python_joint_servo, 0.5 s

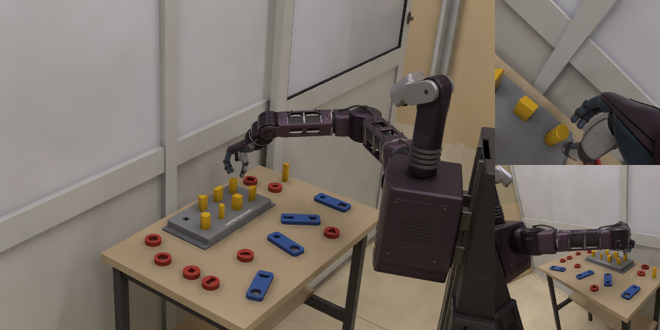R joints 82 70 -88 84 62 -56 47, 557 -436 90, 1 0 -100, 92 -40 1, 29, tips 13 19 104, 20 60 105, 5 60 105, -8 35 49, -18 34 44. Torso joints 601. Base. Camera 111 1399 1051, 20 -87 -44, -97 -24 5
arm.servo_j([1.434, 1.221, -1.533, 1.462, 1.074, -0.978, 0.814])
arm.gripper.move(0.029)
arm.move_thumb(0.013, 0.019, 0.104)
arm.move_index(0.020, 0.060, 0.105)
arm.move_middle(0.005, 0.060, 0.105)
arm.move_ring(-0.008, 0.035, 0.049)
arm.move_little(-0.018, 0.034, 0.044)
torso.move(0.601)
base.move(0.000, 0.000, 0.000)

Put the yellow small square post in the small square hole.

arm.servo_j([1.392, 1.486, -1.485, 1.382, 1.403, -0.850, 0.293])
arm.gripper.move(0.027)
arm.move_index(0.020, 0.059, 0.105)
arm.move_middle(0.005, 0.059, 0.105)
arm.move_ring(-0.008, 0.034, 0.055)
arm.move_little(-0.017, 0.033, 0.049)
